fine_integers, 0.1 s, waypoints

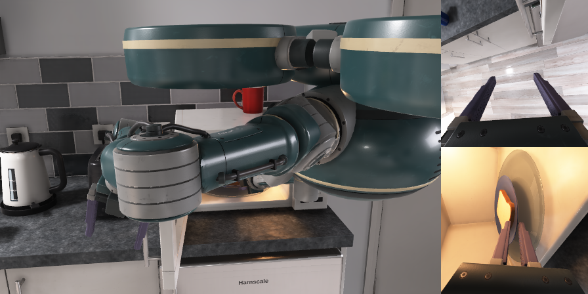R 507 -326 988, 76 -47 -44, -38 23 -90, 16. L 330 306 1124, 44 -7 -89, -73 -61 -31, 80. Camera -242 681 1479, 62 -74 -27, -77 -64 -1
50684,-32614,98787,-11253,20095,-12528,1585,33000,30555,112381,-26185,13190,-6623,8000

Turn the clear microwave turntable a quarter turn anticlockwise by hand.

49685,-30566,99709,-11180,20020,-12556,985,32967,30558,112368,-26189,13189,-6617,8000
